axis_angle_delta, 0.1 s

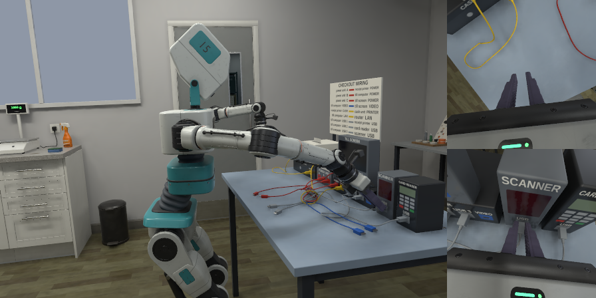R 740 -250 44, 69 12 -71, 17 -99 0, 16. L 411 383 143, 10 -2 -99, -20 -98 0, 22. Base. Camera 191 -1325 444, -1 99 -15, 100 0 -5

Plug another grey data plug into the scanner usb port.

right position: -0.3 0.0 0.2; rotation: -0.23 0.97 -0.09 0.3; gripper: 2.6
left position: -0.1 0.0 0.0; rotation: 0.04 -0.99 -0.14 0.1
base: 0.0 0.0 0.0
